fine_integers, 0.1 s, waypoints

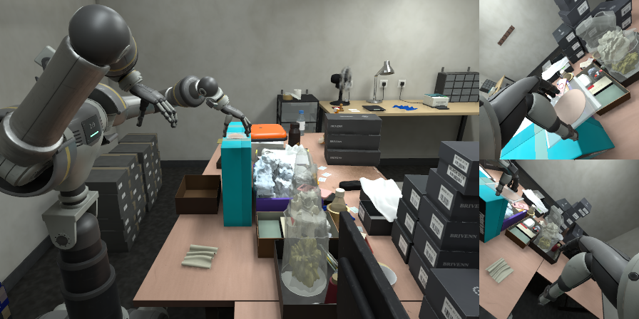R 294 53 542, 0 0 -100, 100 0 0, 81, tips 13 -10 103, 18 89 104, 3 90 105, -11 90 102, -24 88 86. L 508 338 422, 0 0 -100, -100 -7 0, 74, tips 13 4 105, 17 -82 105, 3 -83 105, -10 -77 102, -23 -79 90. Camera 546 -826 773, -2 93 -36, 100 2 -2
29433,5342,54239,-22202,-22211,-4,8060,1252,-1034,10329,1776,8898,10428,330,8961,10528,-1056,8989,10218,-2367,8784,8577,50774,33831,42186,23005,-21386,55,7394,1259,405,10482,1700,-8221,10536,339,-8277,10519,-1046,-7695,10167,-2295,-7882,9027

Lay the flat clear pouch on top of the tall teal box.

29419,5348,54252,-22215,-22213,-8,8060,1252,-1034,10329,1776,8898,10428,330,8961,10529,-1056,8989,10218,-2367,8783,8577,50652,39165,41920,23143,-21266,11,5841,1260,4,10479,1779,-7991,10631,346,-8069,10520,-1047,-7636,10168,-2313,-7940,9056
